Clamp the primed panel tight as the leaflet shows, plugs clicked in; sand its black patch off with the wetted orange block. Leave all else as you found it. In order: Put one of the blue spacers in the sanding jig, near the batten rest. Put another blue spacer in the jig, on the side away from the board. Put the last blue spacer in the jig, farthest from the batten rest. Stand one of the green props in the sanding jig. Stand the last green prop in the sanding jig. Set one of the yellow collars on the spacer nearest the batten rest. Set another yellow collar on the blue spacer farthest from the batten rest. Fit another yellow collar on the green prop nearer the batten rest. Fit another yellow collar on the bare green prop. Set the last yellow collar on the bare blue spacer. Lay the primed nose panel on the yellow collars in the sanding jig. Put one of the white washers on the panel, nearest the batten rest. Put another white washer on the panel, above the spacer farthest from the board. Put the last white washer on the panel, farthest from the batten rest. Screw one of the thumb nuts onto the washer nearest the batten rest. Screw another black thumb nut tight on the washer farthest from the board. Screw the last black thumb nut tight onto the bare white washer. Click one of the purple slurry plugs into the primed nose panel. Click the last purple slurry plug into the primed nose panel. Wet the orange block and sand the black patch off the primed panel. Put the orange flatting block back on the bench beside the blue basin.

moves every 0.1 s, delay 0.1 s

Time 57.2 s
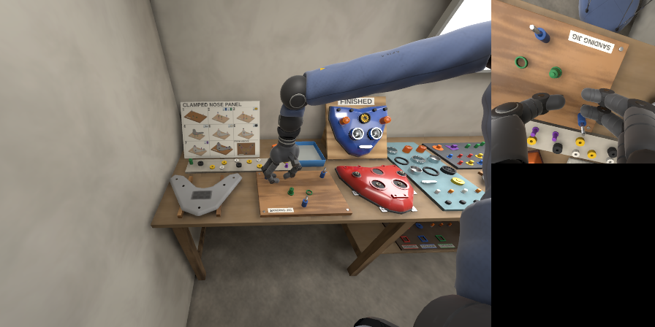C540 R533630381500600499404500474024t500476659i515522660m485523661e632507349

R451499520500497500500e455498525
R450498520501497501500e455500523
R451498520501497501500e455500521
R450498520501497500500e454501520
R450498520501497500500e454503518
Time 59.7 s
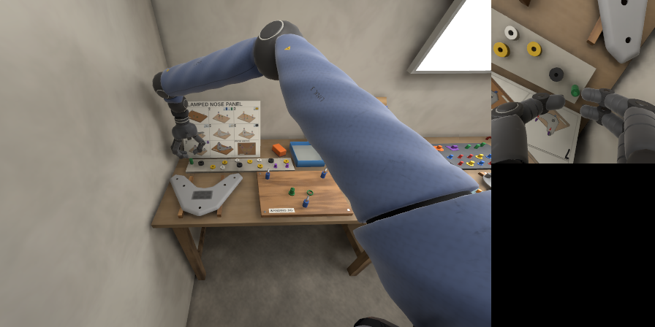C540 R429635426500600499411500454024t500476659i515522660m485523660e519516370

hold
R499504499
R500508498
R500514498500499500500
R500518499
R499518499
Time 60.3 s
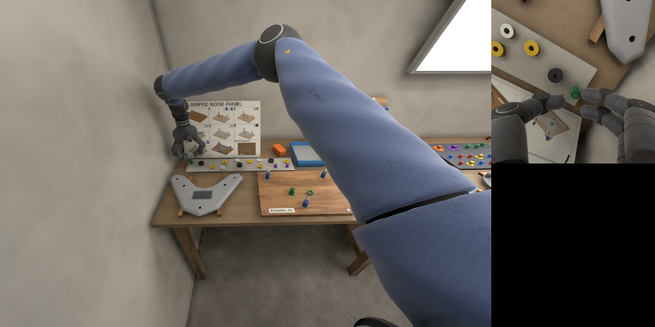C540 R429638425500600499412500453024t500476659i515522660m485523660e519518371

R499514498
R499509498
R500505499
R500501499
hold
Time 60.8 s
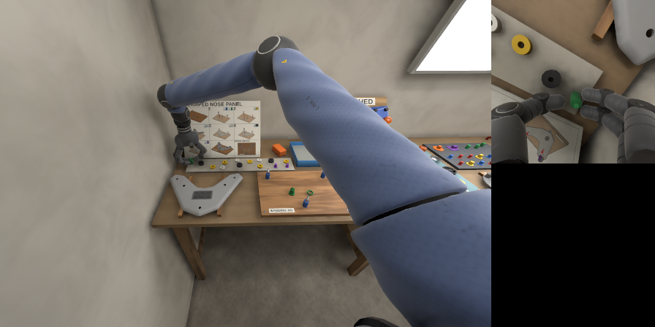C540 R429646425500600499412500453024t500476659i515522660m485523660e519523372

hold
R499499499t500505499i500495500m500495500
hold
Rt500505500i500495500
Ri500495500m500495500
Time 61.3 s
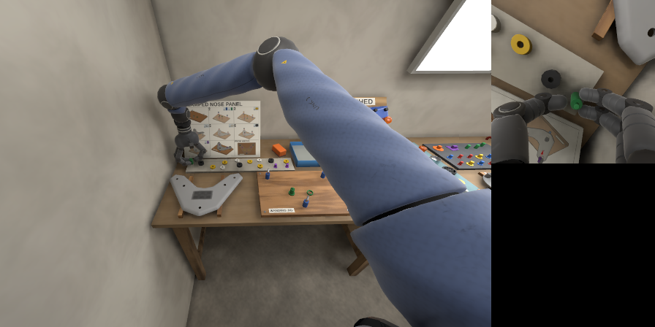C540 R429646425500600499412500453016t500480658i515518660m485519660e519523372

Rt500503500i500495500
Rt500503500i500495500m500495500
Rt500501500i500498500m500495500
Rt500498500i500501500
Rm500495500
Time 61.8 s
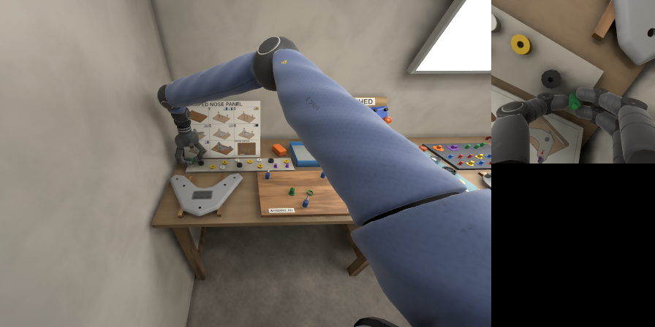C540 R429646425500600499412500453008t500483659i515514661m485512660e519523372

Rm500495500
Rt500502499i500499499m500500499
Rt500504499i500497499m500500499
R499498498
R499496498
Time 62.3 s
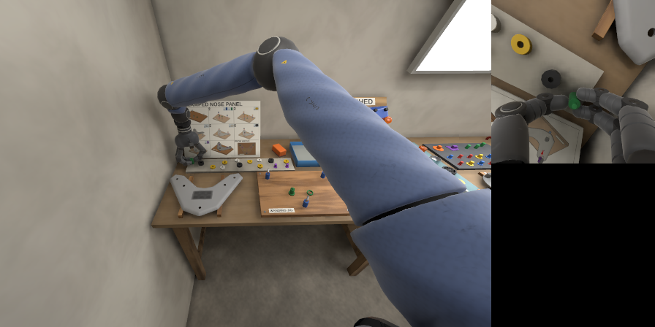C540 R429646425500600499412500453007t500482658i515514660m485510659e519523372

R500492499i500497499
R500488499
R503482497t500502499m500499500e502491498
R509476495500501500500e510484498
R522475491
